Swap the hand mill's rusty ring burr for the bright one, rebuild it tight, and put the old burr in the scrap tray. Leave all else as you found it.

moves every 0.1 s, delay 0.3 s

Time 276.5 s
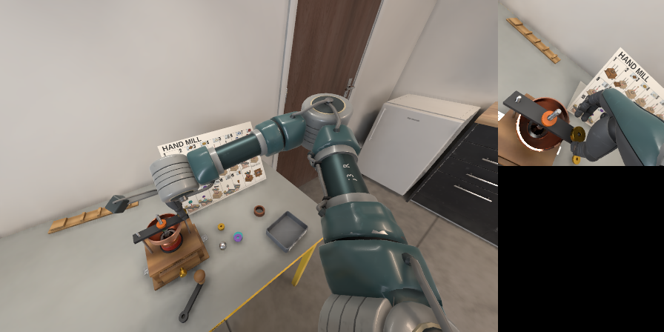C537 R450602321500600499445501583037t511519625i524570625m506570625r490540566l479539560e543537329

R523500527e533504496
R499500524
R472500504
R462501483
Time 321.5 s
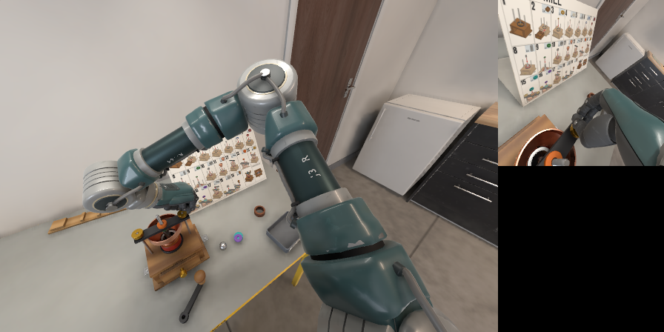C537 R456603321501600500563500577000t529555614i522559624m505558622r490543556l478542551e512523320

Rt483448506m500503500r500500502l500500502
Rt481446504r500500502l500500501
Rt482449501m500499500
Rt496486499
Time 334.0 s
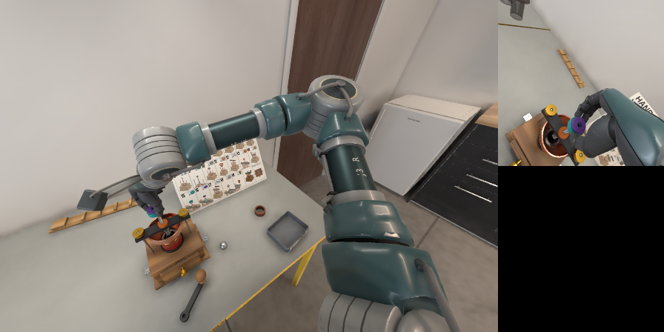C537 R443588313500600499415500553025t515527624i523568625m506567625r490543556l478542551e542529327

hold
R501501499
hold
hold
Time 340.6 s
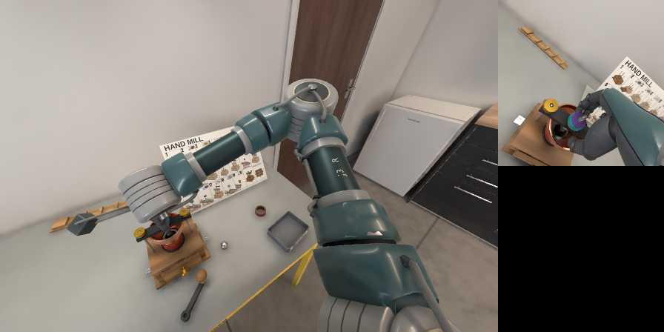C537 R448600313500600500445500584041t515521624i525578626m507575626r490540566l479539559e533531328

R475500468t501500500
R500499473t507507500
R530500494t502503500
R541499517t500501500
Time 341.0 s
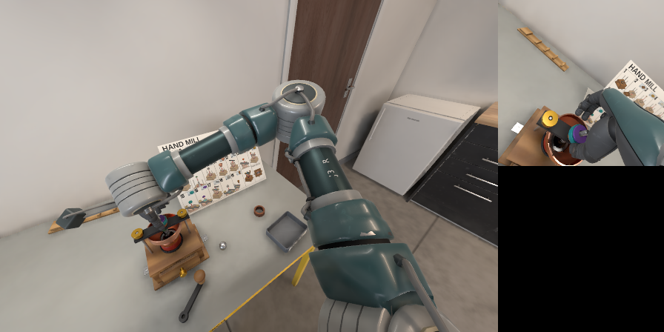C537 R438600313500600499445501584043t512516625i524573625m506573625r490540566l479539559e527531327

R525500529
R499501525m499495499
R470500504m500499500
R459500481
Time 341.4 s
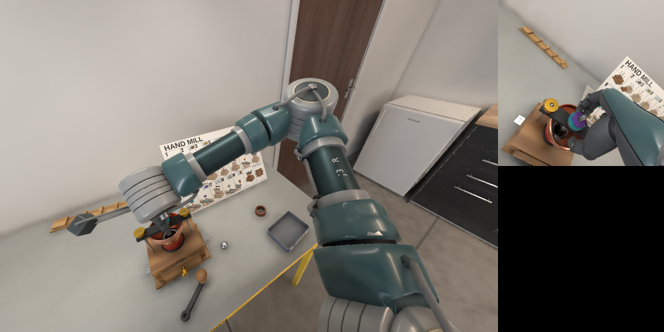C537 R447600312499600500445500584042t516521624i525578626m507577626r490540566l479539559e533530328

R476500468e466493494
R501499472t508508500
R530499494t502503500
R540499517
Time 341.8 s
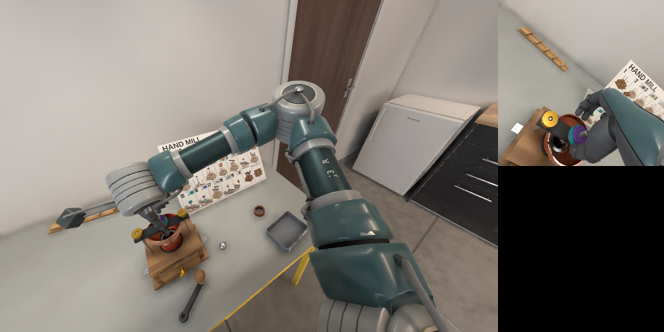C537 R438600313500600499445501584043t511515625i524573625m507573626r490540566l479539559e527531327

R525501530
R500501526m499495499
R471500503m500499499
R459500480
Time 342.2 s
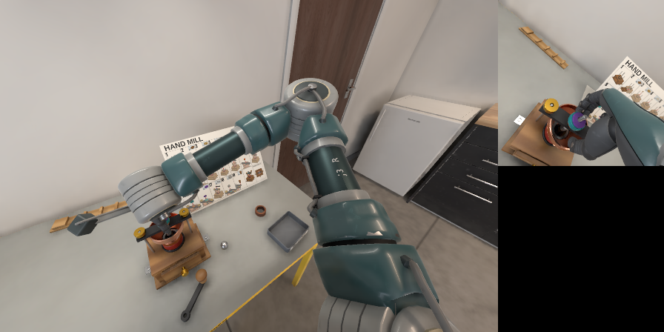C537 R448600313500600500445500584041t515520625i525578626m507575626r490540566l479539559e533530328

R475500468e465493494
R501499473t507507499
R529499494t502503499
R540499517t500501500
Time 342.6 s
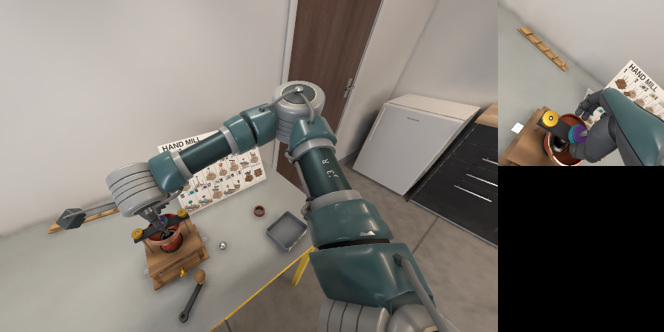C537 R438601313500600499445501584043t512515625i524573625m507573625r490540566l479539559e527531328

R525501530
R500501525m499496500
R471500503
R459500480
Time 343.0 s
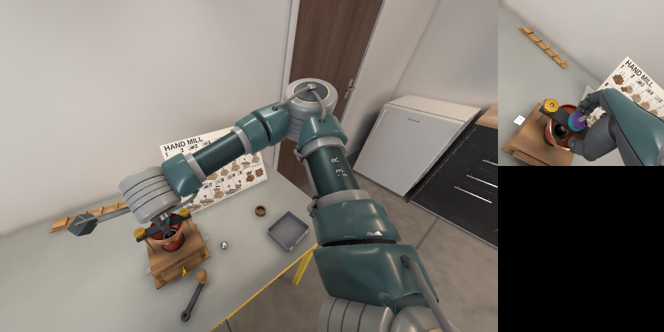C537 R448601313500600500445500584040t515521624i525577626m507575625r490540566l479539559e533530328

R475500468
R497499471t508507500e486493495
R510499481t502503500
hold
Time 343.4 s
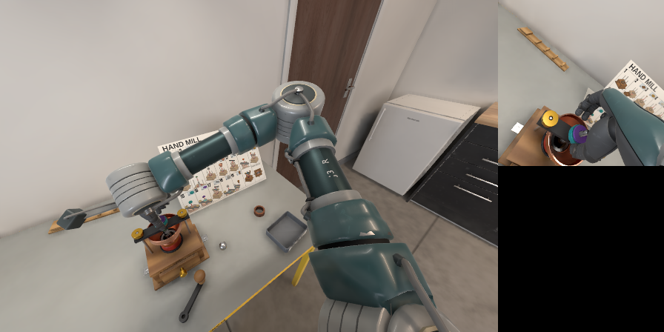C537 R438601313500600499445501584043t511515625i524573625m506573626r490540566l479539559e527532328

hold
hold
Rt500499500m500499499
R511500505
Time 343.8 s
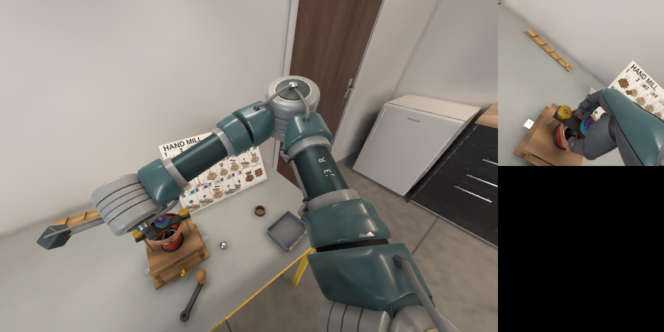C537 R440600307500600500445500584038t515521625i524573625m507574626r490540566l479539559e523529326

R529500518
R531500528m499497499
R514500530m498492499
R485500515m499498500
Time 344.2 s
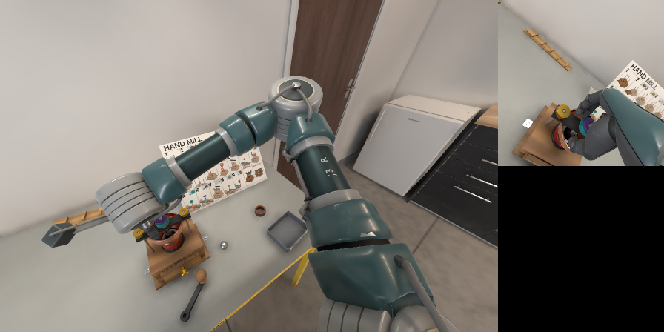C537 R441600308500600500445500584039t515520625i524573625m507575626r490540566l479539559e525529327

R461500492
R464500472m500501500
R487499467t506505500e477493495
R517500482t504507499e509496500
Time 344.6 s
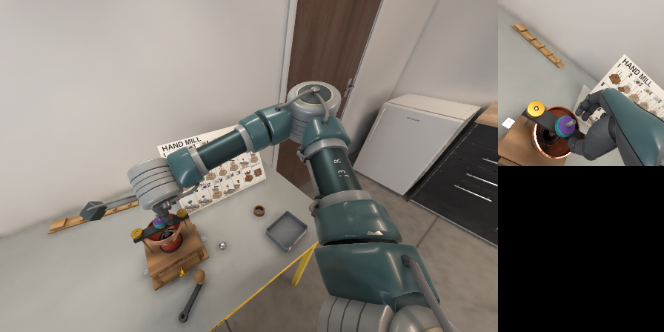C537 R444601317500600499445501584039t514519625i524573625m506572625r490540566l479539559e534532328

R539499507t501502500e540500504
R534500525
R513501530
R484500515i499495500
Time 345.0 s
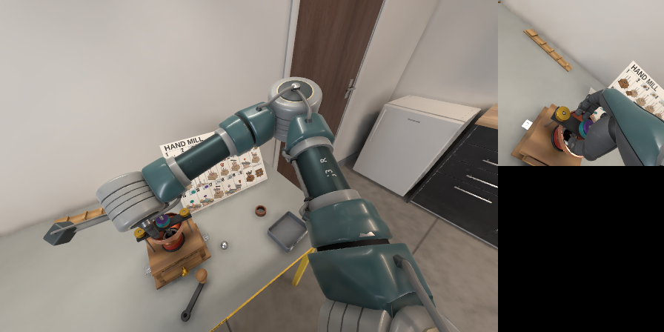C537 R441601308500600500445500584038t515520624i524573625m506573625r490540566l479539559e526530327

R461500491i500499500
R465500472
R487499467
R516500483t504506499
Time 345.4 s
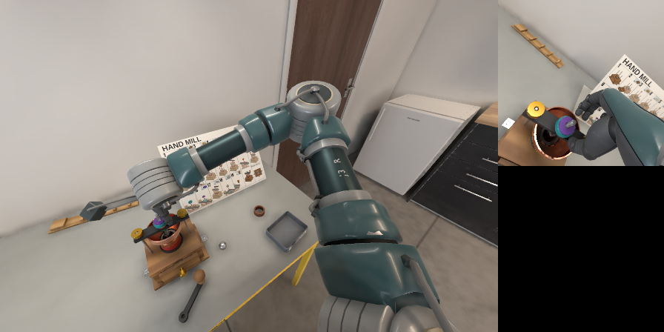C537 R444601317500600499445501584039t514519625i524573625m506573625r490540566l479539559e534532328

R538499507t501502500e539500504
R534500525e545503505
R513501529t499499500
R484500515
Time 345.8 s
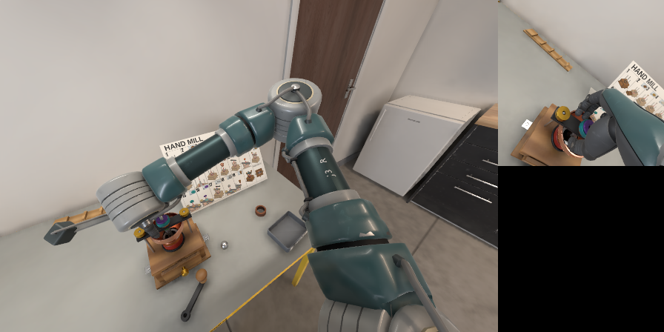C537 R441601309500600500445500584038t515520624i524573625m506573625r490540566l479539559e526530327

R461500491
R465500472
R487499466t508505500
R516499483
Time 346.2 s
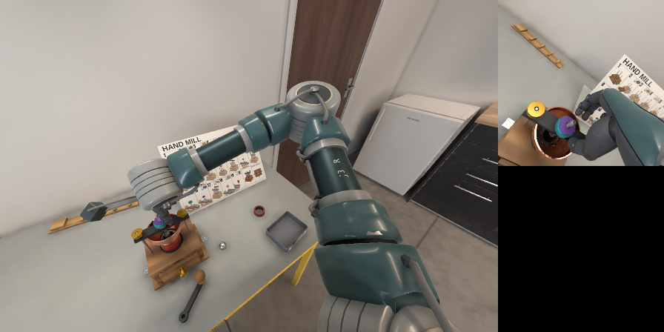C537 R445601318500600499446500584038t515520624i524573625m506573625r490540566l479539559e533532328

R538499507
R534500525e545503505
R513501529
R484500515
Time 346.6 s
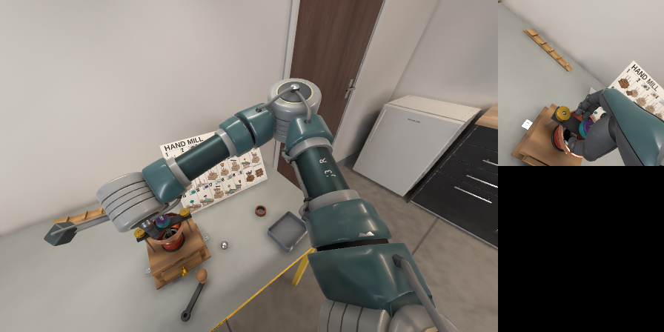C537 R441601308500600500445500584038t515520624i524573625m506573625r490540566l479539559e525530327

R461500491
R468500478
R494499482
R513499494t511509501
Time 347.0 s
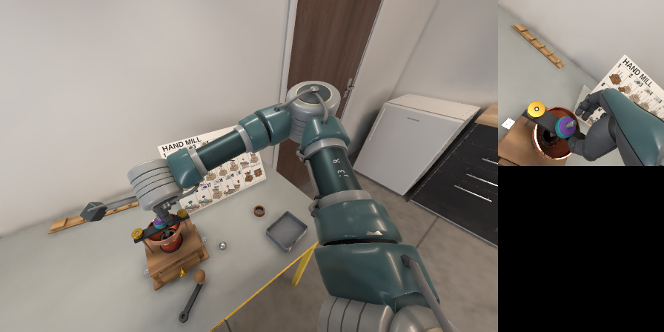C537 R444601317500600499445501584039t513519624i524573625m506573625r490540566l479539559e533532328

R515500500t503503500
Rt499500500
R500500498t498499500
hold
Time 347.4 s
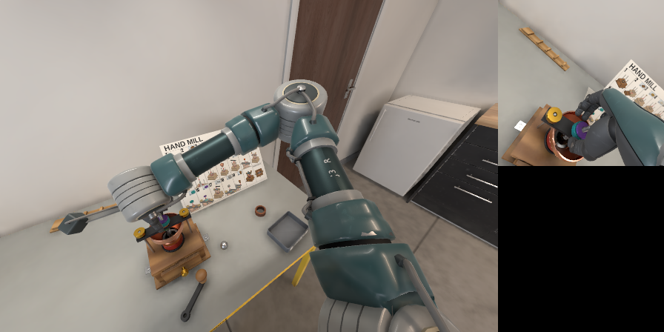C537 R442601313500600500445500584037t517521624i524573625m506573625r490540566l479539559e528531328

Rt500502500i500497500m500498500
Rt500505500i500495500m500496500
Ri500495500m500496500
Rt500504500i500495500m500496500
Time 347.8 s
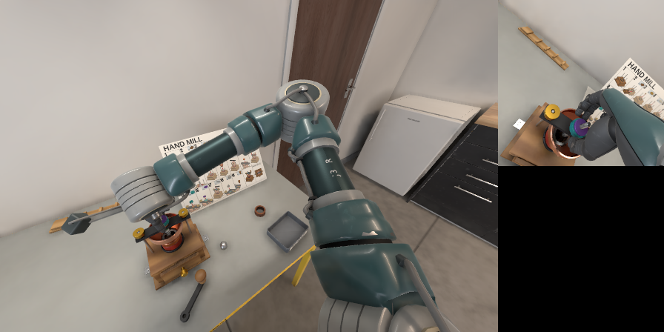C537 R443601313500600499445500584038t515520624i524573625m506573625r490540566l479539559e529531328

Rt500499500i500496500m500495500
Rt500509498i499496499m500496499
Rt503532488i498486495m500486494r500500498l500500498
Rt506550474i497477490m499477488r500500497
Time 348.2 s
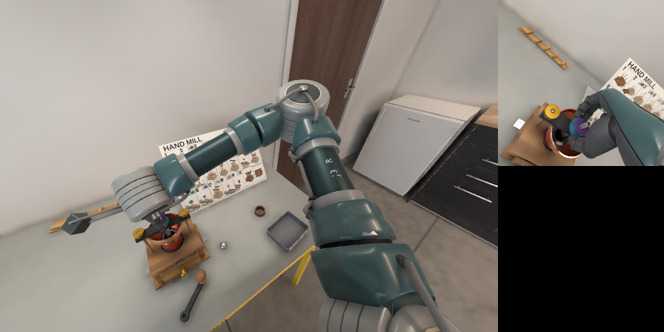C537 R443601313500600499445500584029t515524625i524567625m506569625r490540566l479539559e529531328

R500499499500502500500t508553468i496474489m499474486l501500497
R500499500500510500500t508552468i495475489m499472485r500500497
R500499500500521500500t509550471i497476490m501473486r500500497l501501497
R502499501500534500500t508545476i502476491m501476489e469492492
R503499501500545500500t508541480i502480493m501479491r500500497l500500498
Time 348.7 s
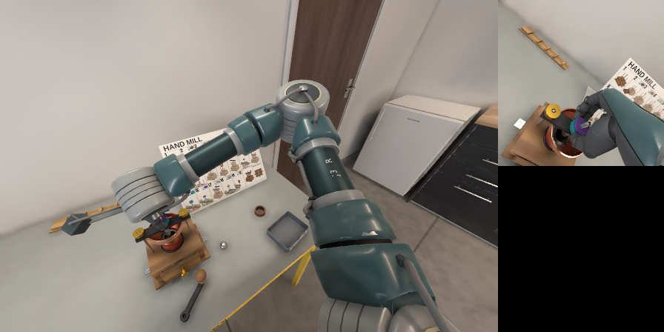C537 R443601312500600499446501584023t514528624i523564624m504568625r490540563l479539557e529531328

R503499501500551499500t508534485i499489496m501482493l500500498
R503499501500552499500t510527491i499493498m499485495r500501497l500500498e458495484
R504499501500552499500t513519495i499498500m498488496r500501497l500501498e462492482
R504499500500549499500t516512498i498502501m499490497l500501498e469497485
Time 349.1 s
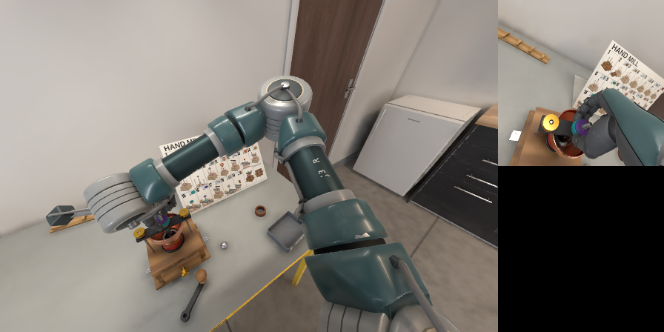C537 R442601312499600499483501599022t510528623i523561624m506569625r490540560l479540554e518529325

R506499499500533499500t507505499i499505501m500491497r499501499
R508499498499515499500t499498500i499506501m500491497l500501499
Rt494500500i499499499m500489496r499502500
Rt492509497i499493498m500488495l500501500
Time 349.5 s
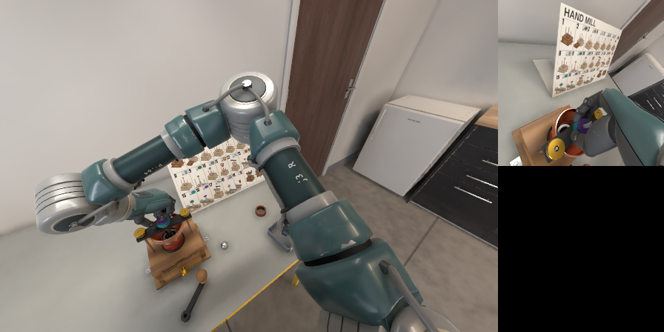C537 R442601313499600500549501587015t519534623i524558624m506572626r491541557l479540552e504527319

Rt493522492i498489496m499485494l500500501
Rt497511497i499495499m499493498
R502499496t501499500i500502500m500501500r500499500l500499500
Rt501498500i500503500m500501500l500500499
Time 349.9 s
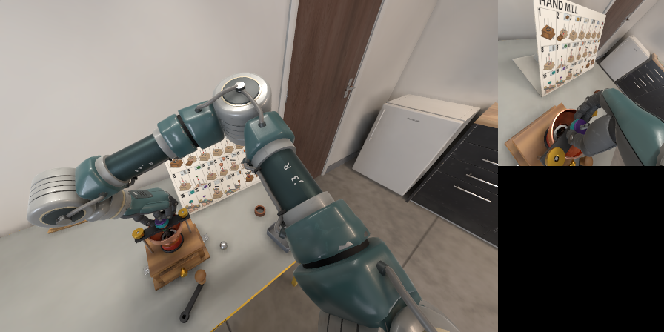C537 R443601313499600499560501580021t523530624i523564625m506568625r490542556l478542551e502527318

Rt500497500i500503500m500502500
Rt499497500i500502500m500502500
Rt499497500i500502500m500502500
Rt496490501i500509500m500508500r500500502l500500502
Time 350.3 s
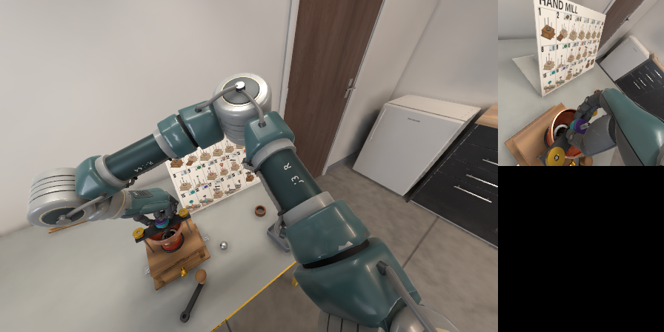C537 R443600313499600499560501580022t524530623i524565625m506569625r490542557l478541551e502527318

Rt494489501i500512500r500499506l501499504
Rt494491501i500509500m500505500l501498506
Rt495496500i500503500r500499503
Rr500500502l500500503
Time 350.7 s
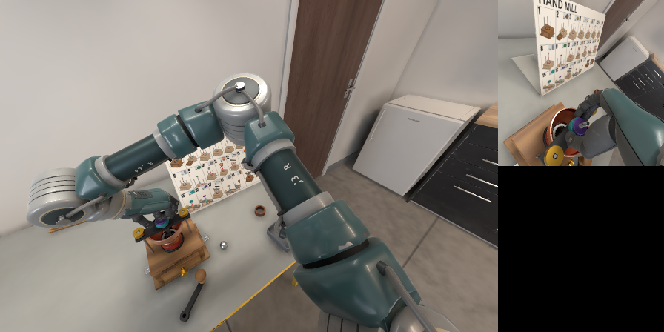C537 R443600313500600499560501580033t523524624i524571625m506573625r490542557l478541551e502527319

Rr500500502l500500502
Rl501499502
Rr500500502l501500501
R500492498r500500502l501500501
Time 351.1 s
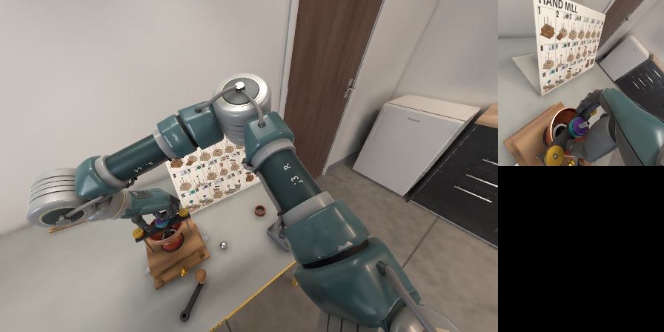C537 R443601313500600499560501580048t516516624i524579625m506578625r490540563l478540557e502527319

R500480498e503481492
R504475494501499500500e506473489
R511480485501497500500e509477492
R520495474500493500500
R528509466500490500500
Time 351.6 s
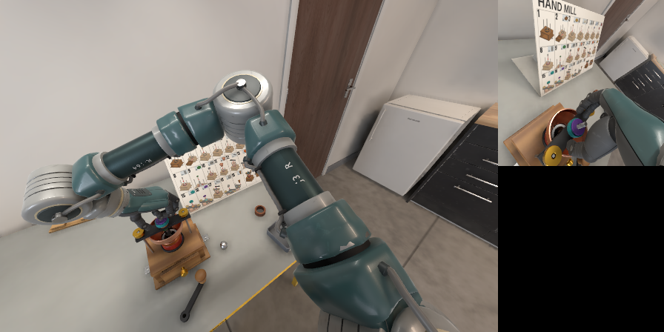C537 R443597313500600499560501580048t516516624i524579625m506578625r490540565l479539559e502524317

R531523465500486500500
R529534471500483499500
R526543478500480499500
R523547484500478499500
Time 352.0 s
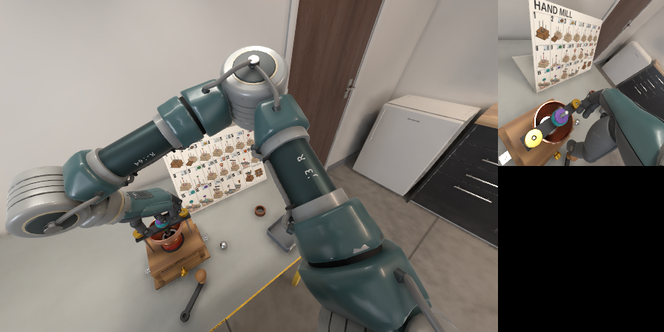C537 R450594305499600500553500585048t516516624i524579625m506578625r490541566l479539559e506518316

R521547488500477500500
R519544490500479500500
R516536491500483500500e499524510
R512526492500488500500e499520508
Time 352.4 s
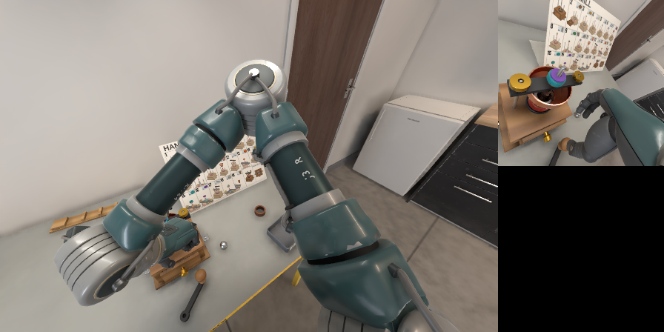C537 R460608296500600500532500595048t516516624i524579625m506578625r490541566l479539559e507524319

R507516494500492500500
hold
hold
hold
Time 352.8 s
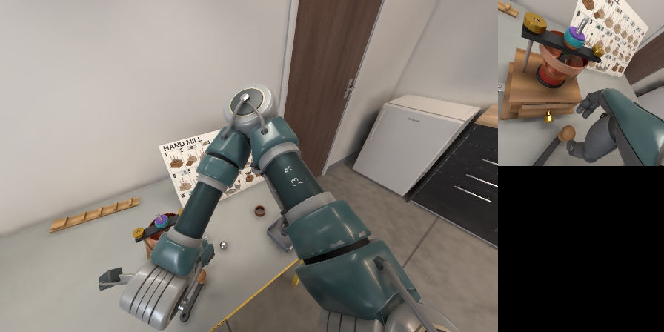C537 R468625292500600500504500600048t516516624i524579625m506578625r490541566l479539559e506533323

hold
hold
hold
R500499500
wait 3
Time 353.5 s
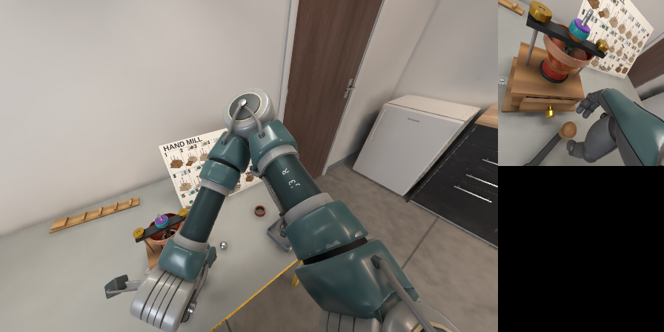C537 R469627291500600500500500600048t516516624i524579625m506578625r490541566l479539559e505534323

R500507499
R500515499
R500518499
R500516499
